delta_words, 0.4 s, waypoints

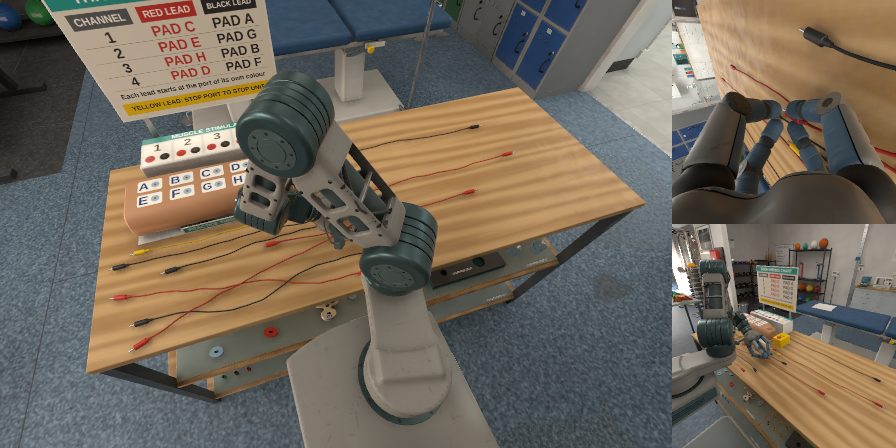R 72 654 467, 75 60 30, -65 57 50, 18, tips 0 -18 156, 17 0 156, 0 19 157, -14 0 156. Base. Head -18 56. Camera 1526, 0 83 56, 100 0 0

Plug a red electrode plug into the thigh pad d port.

R left 55 up 111 away 32 tipaway 16 cw 7 tipleft 17 close 3t500500500i497500499m500497499r500500499 B500500500 E501500
